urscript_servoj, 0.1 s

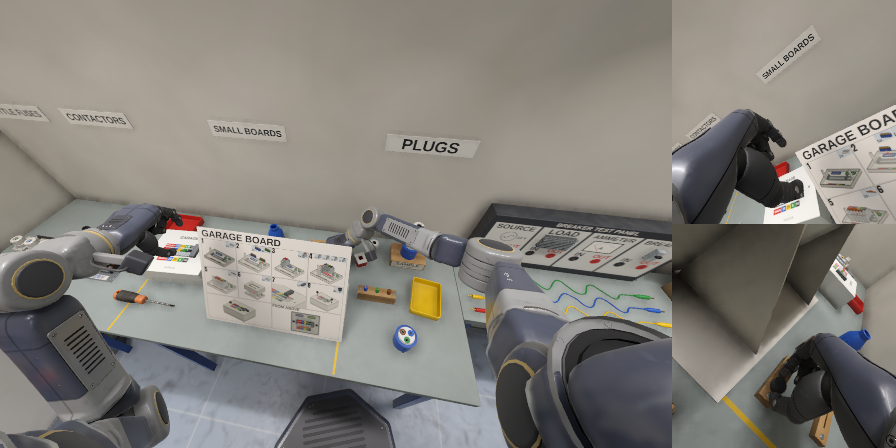R joints 27 60 -93 50 109 -55 -79, 538 -72 36, 0 4 -100, 5 100 4, 11, tips 15 29 124, 16 66 125, 6 43 74, -10 40 66, -22 39 59. L joints 50 31 -23 126 39 -94 -6, 467 284 346, 38 -6 -92, -91 14 -39, 32, tips 15 -15 125, 15 -78 126, 7 -44 74, -10 -40 66, -22 -39 59. Torso joints 684. Base. Camera 112 -11 724, 66 -10 -74, -15 -99 0
servoj([0.4671, 1.0528, -1.6176, 0.8805, 1.9039, -0.9570, -1.3781]) # right
rq_move(226) # right
set_thumb([0.015, 0.029, 0.124]) # right
set_index([0.016, 0.066, 0.125]) # right
set_middle([0.006, 0.043, 0.074]) # right
set_ring([-0.010, 0.040, 0.066]) # right
set_little([-0.022, 0.039, 0.059]) # right
servoj([0.8809, 0.5477, -0.4101, 2.2076, 0.6866, -1.6384, -0.1104]) # left
rq_move(171) # left
set_thumb([0.015, -0.015, 0.125]) # left
set_index([0.015, -0.078, 0.126]) # left
set_middle([0.007, -0.044, 0.074]) # left
set_ring([-0.010, -0.040, 0.066]) # left
set_little([-0.022, -0.039, 0.059]) # left
set_torso([0.684])
set_base([0.000, 0.000, 0.0000])

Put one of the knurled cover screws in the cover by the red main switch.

rq_move(237) # right
set_thumb([0.015, 0.032, 0.124]) # right
set_index([0.015, 0.063, 0.125]) # right
set_ring([-0.010, 0.040, 0.067]) # right
set_little([-0.021, 0.039, 0.059]) # right
rq_move(172) # left
set_thumb([0.015, -0.015, 0.124]) # left
set_little([-0.021, -0.039, 0.059]) # left
set_base([0.000, 0.000, -0.0001])
